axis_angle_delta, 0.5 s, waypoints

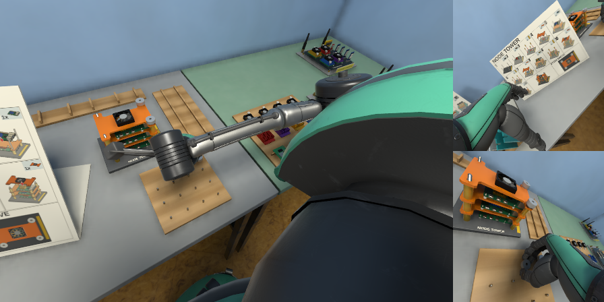R 381 -229 23, 2 -1 -100, 69 -72 3, 16, tips 15 29 124, 24 60 126, 6 60 126, -10 40 66, -21 39 59. L 383 372 213, 0 0 -100, -88 48 0, 96, tips 15 12 123, 21 -106 124, 4 -106 125, -13 -107 122, -28 -104 102. Base. Head -46 46. Camera 111 -58 484, 39 -50 -78, -71 -70 9

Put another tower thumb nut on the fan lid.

right position: 0.0 0.0 0.0; gripper: 0.1; thumb: 0.1 1.2 -0.4; index: -0.1 -0.5 -0.2; middle: -0.1 -0.5 -0.3; ring: 0.0 0.0 -0.3; little: 0.1 0.0 -0.3
left position: 0.0 0.0 0.0
base: 0.0 0.0 0.0
